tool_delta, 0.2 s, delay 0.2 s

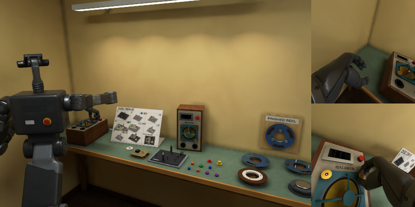R -547 682 1979, 0 100 1, 76 0 65, 15, tips 15 33 124, 24 63 125, 6 62 125, -10 43 56, -22 42 51. L -887 614 1845, 64 71 30, 42 0 -91, 29, tips 15 -25 124, 24 -68 125, 6 -69 126, -10 -40 66, -21 -39 60. Base. Camera 836, -1 26 96, 100 2 0

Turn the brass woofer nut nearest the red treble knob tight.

R500501495500500489503t499498500i500501500m500502500r500500500l501499501 L500500500500500500501t500501500m500500500r500500499l500500500 B500500500
